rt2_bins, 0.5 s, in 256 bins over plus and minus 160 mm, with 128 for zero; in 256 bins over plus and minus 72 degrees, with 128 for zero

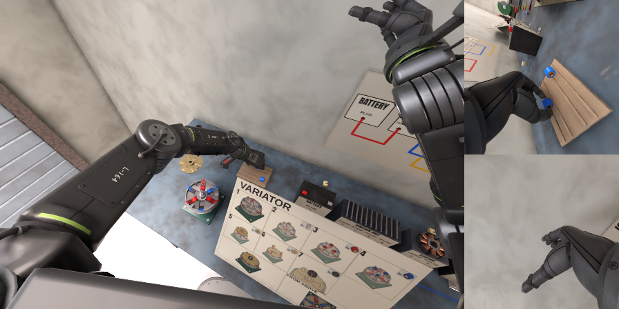R 541 -183 587, 77 61 17, 61 -79 4, 81, tips 13 -10 103, 18 89 104, 3 90 105, -11 90 102, -24 88 86. L 586 -41 31, 42 -15 -90, 34 94 0, 14, tips 12 -20 104, 13 -58 105, 5 -36 62, -8 -34 55, -18 -33 50. Base. Camera 130 8 674, 62 8 -78, 12 -99 0

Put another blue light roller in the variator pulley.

0 128 128 128 128 128 128 0 128 128 128 128 128 128 128 128 128 128 128 128 128 128 128 128 126 127 128 128 127 233 128 124 128 128 132 128 128 128 128 128 128 128 128 128 128 128 128 128
